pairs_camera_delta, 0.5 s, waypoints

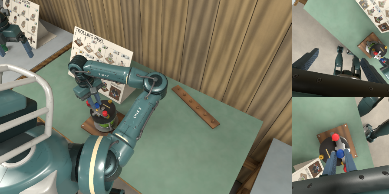R -217 30 1001, 17 72 67, -68 58 -45, 21. L -517 -174 919, 3 65 76, 99 6 -10, 110. Base. Camera 990, -3 -64 -77

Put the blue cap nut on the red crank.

R: position x=-6 y=+7 z=+15 rotation rx=+0.0 ry=-1.5 rz=-1.1 grip=-10 | L: position x=+0 y=+0 z=-1 | base forward=+0 left=+0 turn_left=+0.0
